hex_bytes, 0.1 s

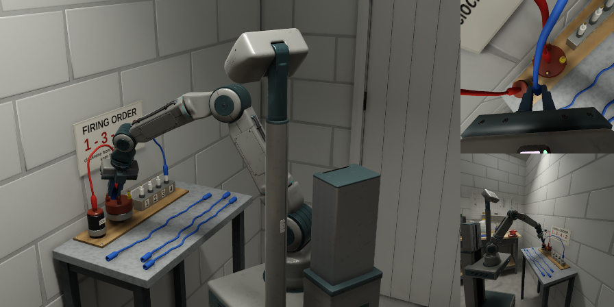R -388 697 1626, -31 91 29, 91 19 37, 16. Base. Camera 850, -1 33 94, 100 2 0

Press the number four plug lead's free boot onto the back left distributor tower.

8B07EA8157AB8E774DFFF800800800
